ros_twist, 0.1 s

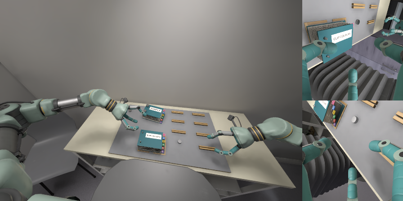R 397 -270 130, 0 77 -64, 0 -64 -77, 70, tips 0 -50 147, 35 20 147, -34 20 147. L 427 128 179, -1 -79 -62, 55 -52 65, 67, tips 0 50 147, 32 -19 139, -33 -19 141. Base. Camera 108 12 630, 74 11 -67, 15 -99 0

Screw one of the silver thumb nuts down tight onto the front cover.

right_twist: {linear: {x: 0.000, y: 0.000, z: 0.000}, angular: {x: 0.00, y: 0.00, z: 0.00}}
right_gripper: {position: 0.049}
right_thumb: {thumb_x: 0.000, thumb_y: 0.043, thumb_z: 0.000}
right_index: {index_x: -0.034, index_y: -0.017, index_z: 0.000}
right_middle: {middle_x: 0.029, middle_y: -0.017, middle_z: 0.000}
left_twist: {linear: {x: 0.002, y: -0.195, z: -0.056}, angular: {x: 0.72, y: 0.43, z: 0.49}}
left_gripper: {position: 0.048}
left_thumb: {thumb_x: 0.000, thumb_y: -0.043, thumb_z: -0.045}
left_index: {index_x: -0.029, index_y: 0.020, index_z: -0.003}
left_middle: {middle_x: 0.031, middle_y: 0.016, middle_z: -0.002}
cmd_vel: {linear: {x: 0.000, y: 0.000}, angular: {z: 0.00}}
